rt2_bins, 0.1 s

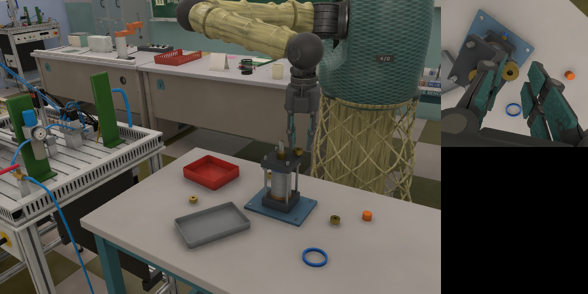R 693 -278 200, 0 0 -100, 8 100 0, 30. Base. Camera 1600 -281 607, -88 -21 -43, -21 98 -5

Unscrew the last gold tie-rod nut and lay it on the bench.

0 129 126 127 128 129 88 186 128 128 128
